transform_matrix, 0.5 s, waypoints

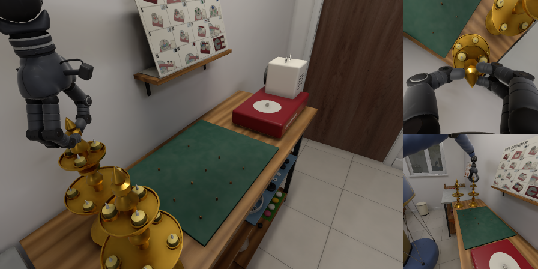R 877 17 1110, 0 0 -100, -48 87 0, 19, tips 0 -22 158, 15 19 159, -15 19 159. Base. Camera 421 185 1373, 47 -67 -57, -84 -55 -5
matrix: -0.875 -0.485 -0.001 0.877 -0.485 0.875 0.002 0.017 0.000 0.003 -1.000 1.110; gripper: 0.019; thumb: 0.000 -0.022 0.158; index: 0.015 0.019 0.159; middle: -0.015 0.019 0.159
base: 0.000 0.000 0.000

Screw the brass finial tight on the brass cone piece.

matrix: -0.903 0.429 0.001 0.876 0.429 0.903 0.006 0.019 0.002 0.006 -1.000 1.109; gripper: 0.004; thumb: 0.000 -0.018 0.156; index: 0.015 0.016 0.158; middle: -0.015 0.017 0.158
